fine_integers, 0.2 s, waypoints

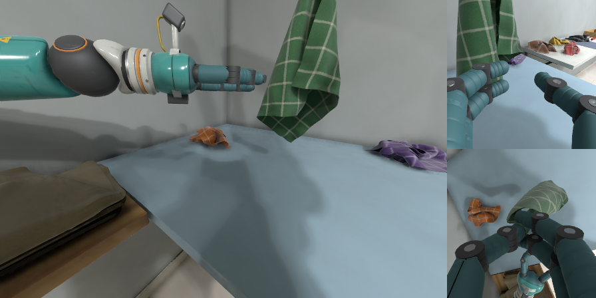R 561 -85 404, 34 -1 -94, -72 -64 -26, 0, tips 0 0 143, 12 1 147, -12 -5 143. L 468 20 187, 34 -94 -5, -94 -34 0, 27, tips 0 23 145, 12 -21 147, -12 -21 147. Base. Head 10 22. Camera 193 16 173, 91 16 -38, 17 -98 0
56142,-8459,40397,-26851,12595,-4841,0,0,-34,14287,1152,115,14681,-1151,-523,14315,46843,2000,18688,14980,-10538,14293,2726,0,2290,14547,1151,-2149,14698,-1152,-2143,14710,0,0,0,1743,3845

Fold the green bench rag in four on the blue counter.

56154,-8422,40392,-27648,11123,-4938,0,0,2202,12757,1151,-2075,13321,-1151,-2060,13401,46908,2007,18697,14912,-10535,14285,2720,0,2328,14614,1151,-2161,14692,-1151,-2155,14705,8,-5,-6,1788,3845
